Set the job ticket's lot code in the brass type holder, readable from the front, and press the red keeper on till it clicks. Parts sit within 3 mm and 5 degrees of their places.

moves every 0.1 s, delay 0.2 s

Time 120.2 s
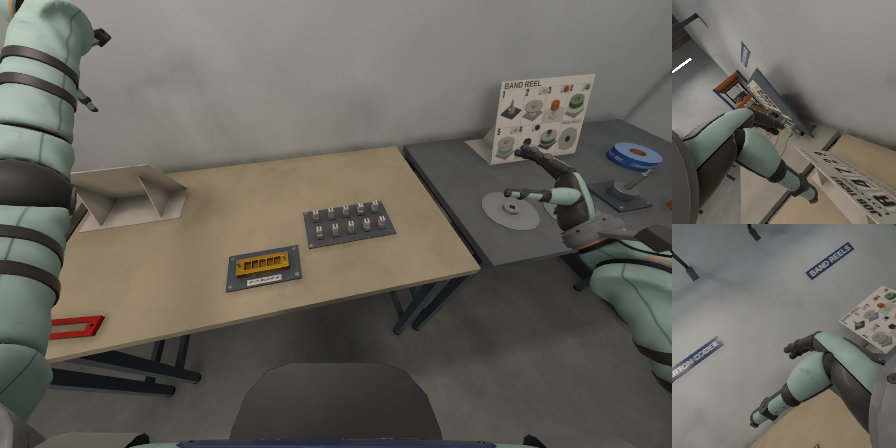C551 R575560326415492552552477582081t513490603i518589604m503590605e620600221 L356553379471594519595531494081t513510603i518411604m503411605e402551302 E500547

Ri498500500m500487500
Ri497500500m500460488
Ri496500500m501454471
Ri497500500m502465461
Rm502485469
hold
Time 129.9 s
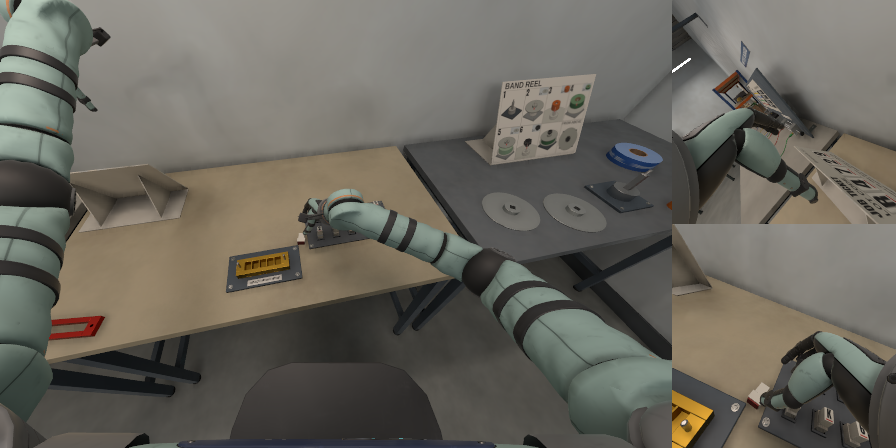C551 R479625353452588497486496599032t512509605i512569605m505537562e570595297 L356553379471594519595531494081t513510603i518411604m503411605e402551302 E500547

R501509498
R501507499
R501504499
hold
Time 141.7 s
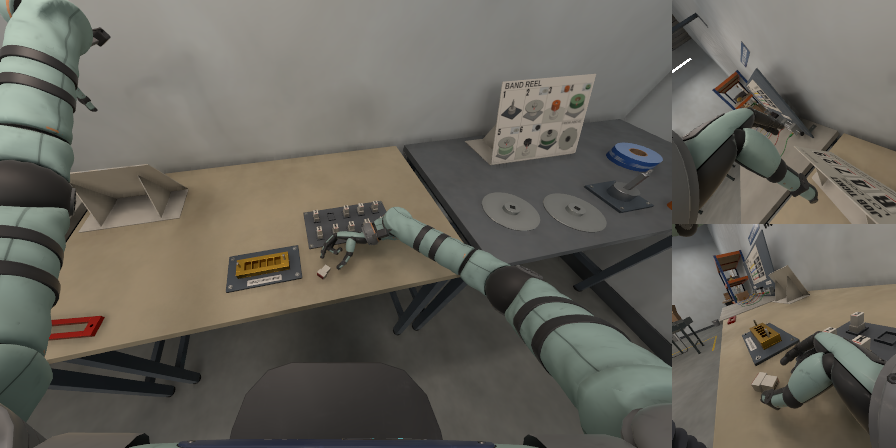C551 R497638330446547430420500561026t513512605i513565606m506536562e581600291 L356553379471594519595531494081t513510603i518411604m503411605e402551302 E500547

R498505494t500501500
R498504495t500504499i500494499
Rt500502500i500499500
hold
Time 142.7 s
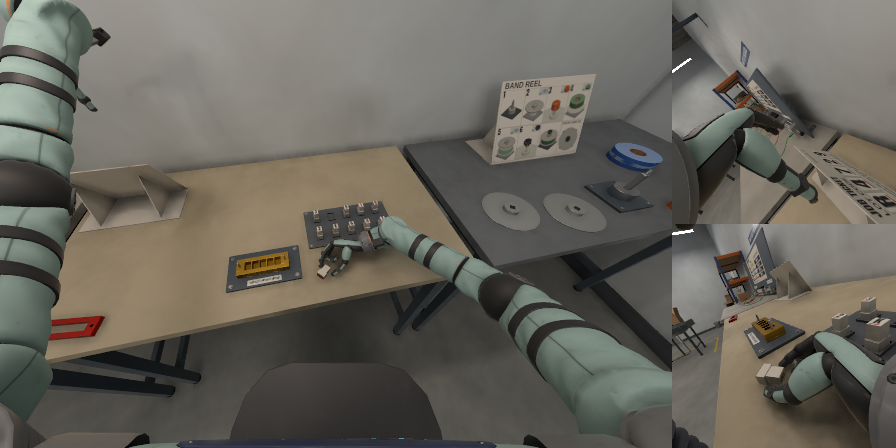C551 R495643327446545429420500561017t513518605i513560605m506536562e579603289 L356553379471594519595531494081t513510603i518411604m503411605e402551302 E500547

Rt500505500i500494500
Rt500504500i501494500
Rt500501499i500498499
Rt500505498i501494498
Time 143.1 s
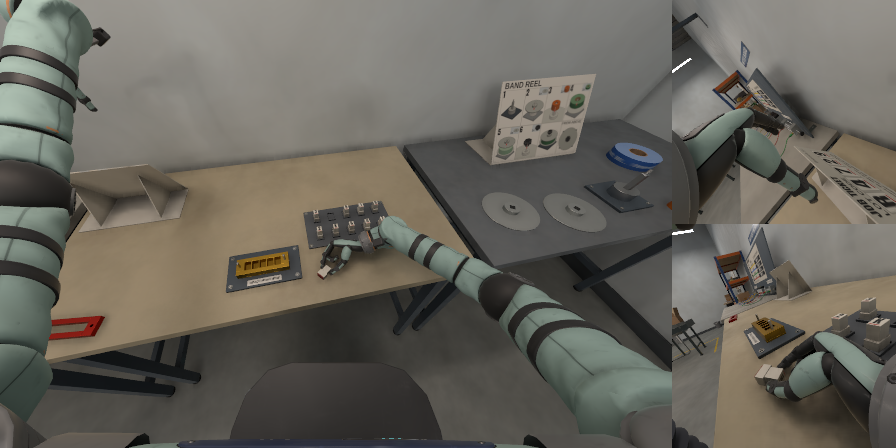C551 R495643327446545429420500561008t513524605i513553606m506536562e579603289 L356553379471594519595531494081t513510603i518411604m503411605e402551302 E500547

Rt500510497i501491496m500500498
Rt501512497i502489497m500500497
R500497499t501511497
R500489499m500500497
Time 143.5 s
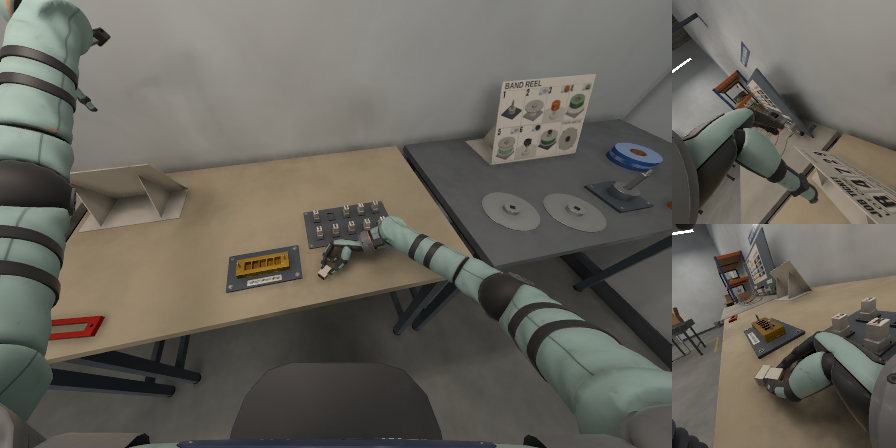C551 R495643327446545429420500561006t513525604i513551605m506536561e579603289 L356553379471594519595531494081t513510603i518411604m503411605e402551302 E500547

R501479499i501490496
R501470498503498501500m500500497
R501467498506495502500
R500476498510492504500
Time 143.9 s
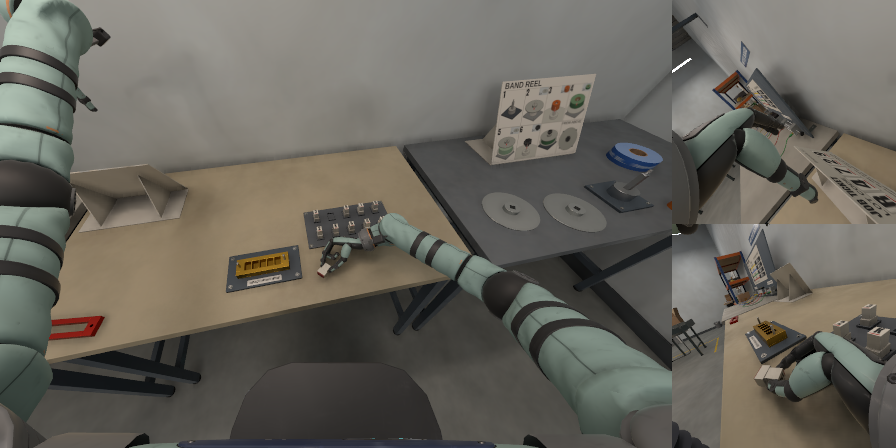C551 R495638327446545429421500561006t513525604i514551606m506536558e581601289 L356553379471594519595531494081t513510603i518411604m503411605e402551302 E500547

R499487498513489505500m500500498
R499494499514488505500
R500497498514488504500
R500497498513489504500m500501498
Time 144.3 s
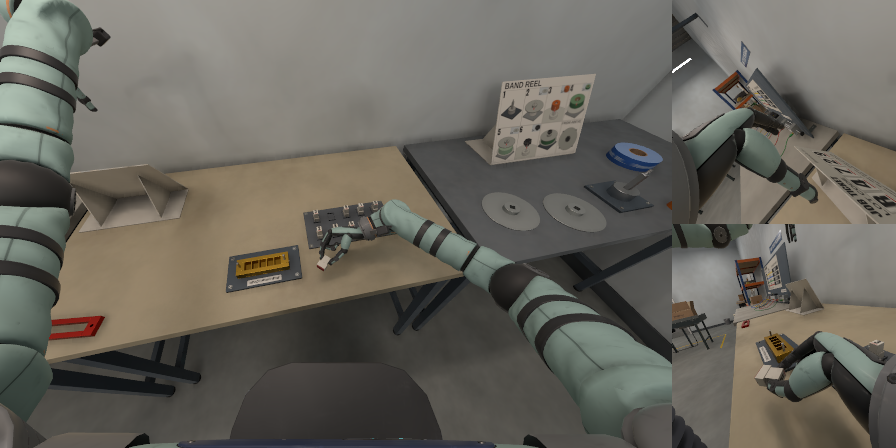C551 R495629327452553430414488550006t513525604i513551605m506536555e582598292 L356553379471594519595531494081t513510603i518411604m503411605e402551302 E500547

R500497498513489505500
R500498498514489505500
R500497497514489504500
R500497497514488504500
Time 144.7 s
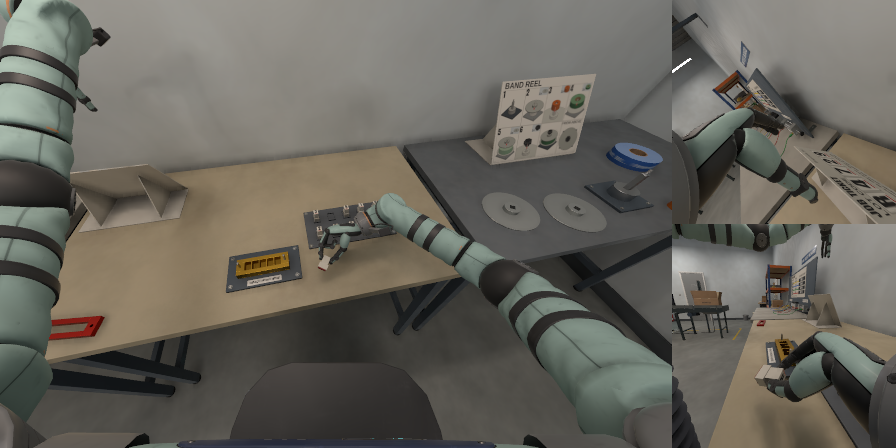C551 R494629327460564435409474531006t513525604i513551605m506537553e578598293 L356553379471594519595531494081t513510603i518411604m503411605e402551302 E500547

R500498497514488504500
R500498498514489504500e494495505
R500497498514489504500
R500497497514489504500
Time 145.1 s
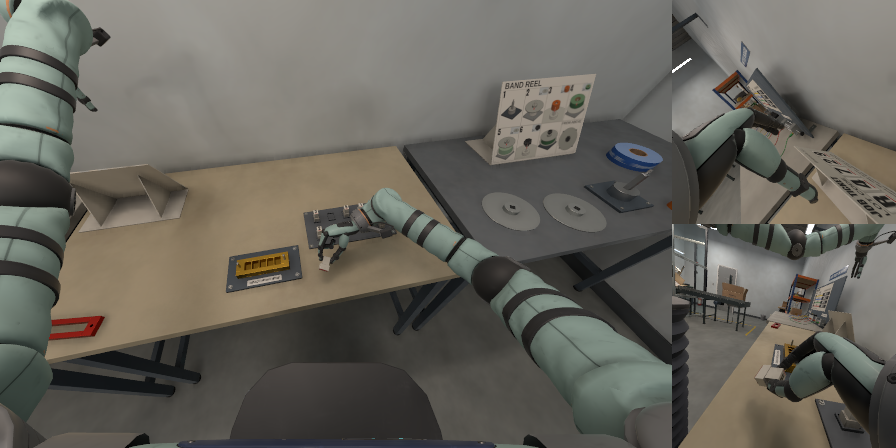C551 R494629326466575444407463507006t513525604i513551605m506537553e575597295 L356553379471594519595531494081t513510603i518411604m503411605e402551302 E500547

R500498497514489505500
R501498497514488505500
R501497497514488504500
R500498497514489504500
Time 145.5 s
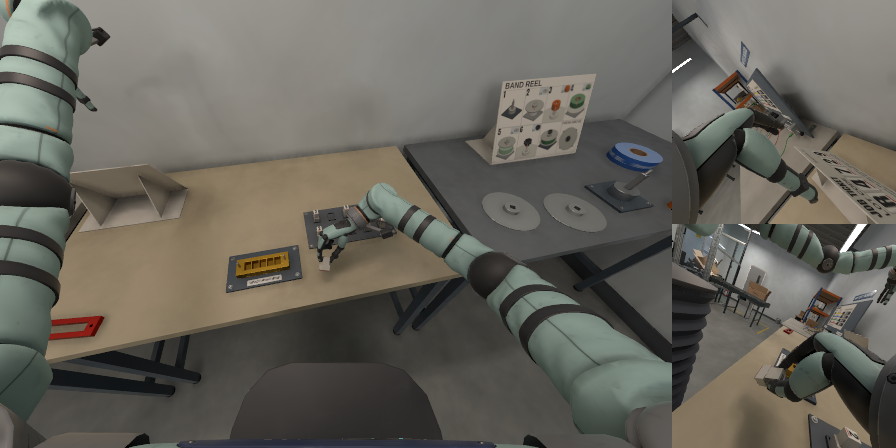C551 R494628326469584456411458483006t513525604i513551605m506537553e573596296 L356553379471594519595531494081t513510603i518411604m503411605e402551302 E500547

R500498497514489504500
R501498497514489505500
R501498497514489505500
R501498497514489504500
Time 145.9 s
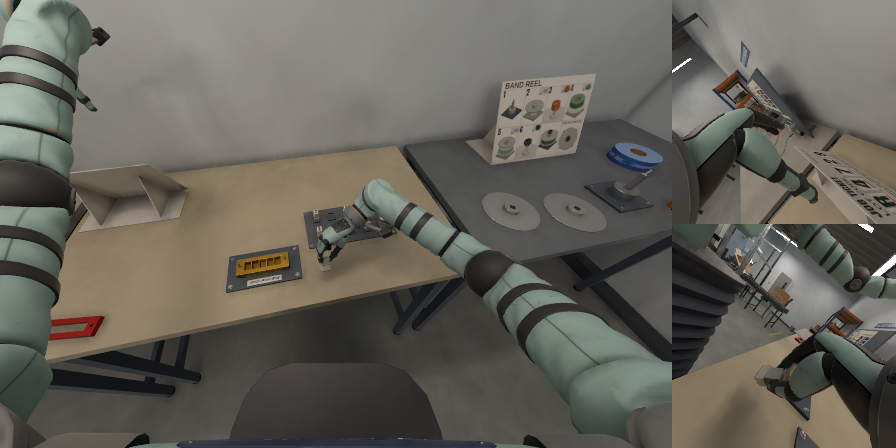C551 R494628326470590469419459459006t513525604i513551605m506537553e572596297 L356553379471594519595531494081t513510603i518411604m503411605e402551302 E500547

R501498497514489504500
R501499497514488504500
R501498497514488504500
R501498497514489504500
